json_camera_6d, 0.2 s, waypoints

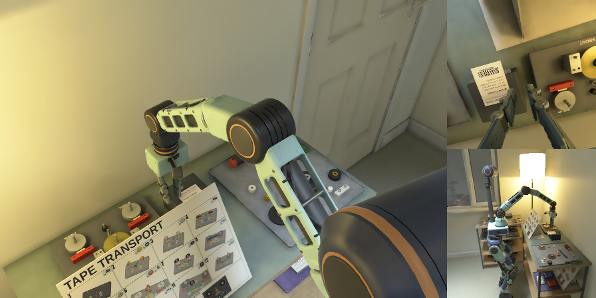R -146 126 1199, -1 72 70, -78 44 -45, 24. Base. Camera 1056, 0 -72 -70
{"arm": {"position": [-0.146, 0.126, 1.199], "rotation": [0.630, 0.545, -0.553, -0.777, 0.436, -0.455], "gripper": 0.024}, "base": [0.000, 0.000, 0.000]}

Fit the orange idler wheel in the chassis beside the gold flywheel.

{"arm": {"position": [-0.103, 0.106, 1.223], "rotation": [0.636, 0.542, -0.549, -0.772, 0.442, -0.457], "gripper": 0.024}, "base": [0.000, 0.000, 0.000]}
